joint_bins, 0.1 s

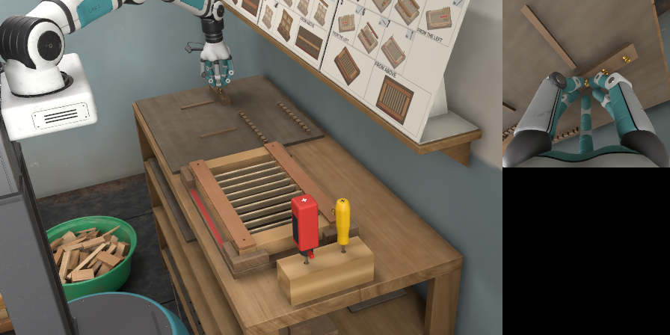R joints -39 76 45 0 59 39, 617 460 79, 0 0 -100, 100 1 0, 22, tips 0 -19 146, 18 -5 146, 11 15 147, -12 16 147, -18 -6 146. Torso joints 752. Base. Camera 105 -1463 882, 26 83 -50, 94 -34 -8

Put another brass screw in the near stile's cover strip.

128 131 125 128 128 128 35 128 128 128 128 128 128 128 128 128 128 128 128 128 128 128 128 128 128 128
